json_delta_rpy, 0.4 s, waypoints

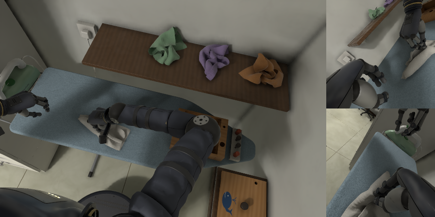R 427 30 950, 0 -1 -100, 12 99 -1, 0, tips 15 38 125, 22 49 125, 6 49 126, -10 43 56, -22 42 51. L 413 251 1031, 20 -16 -97, -79 55 -26, 17, tips 15 -31 124, 24 -63 125, 6 -63 125, -10 -40 66, -21 -39 60. Base. Camera 120 -253 1833, 47 5 -88, 22 -97 7

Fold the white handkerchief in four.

{"right": {"position": {"x": 0.1, "y": 0.0, "z": 31.7}, "rotation": {"roll": 0.0, "pitch": 0.0, "yaw": -0.5}, "thumb": {"thumb_x": 3.1, "thumb_y": 26.8, "thumb_z": -11.0}, "index": {"index_x": -2.6, "index_y": -12.5, "index_z": -4.7}, "middle": {"middle_x": -0.9, "middle_y": -12.4, "middle_z": -7.2}, "ring": {"ring_x": -0.2, "ring_y": 0.3, "ring_z": -0.1}, "little": {"little_x": 0.5, "little_y": -0.3, "little_z": 0.2}}, "left": {"position": {"x": -0.3, "y": 0.0, "z": 0.2}, "grip": 0.19, "thumb": {"thumb_x": 0.3, "thumb_y": -0.1, "thumb_z": 0.5}, "index": {"index_x": 0.2, "index_y": 0.2, "index_z": 0.3}, "middle": {"middle_x": 0.1, "middle_y": 0.1, "middle_z": 0.0}, "ring": {"ring_x": 0.0, "ring_y": -0.2, "ring_z": 0.5}, "little": {"little_x": 0.4, "little_y": -0.8, "little_z": -0.2}}}
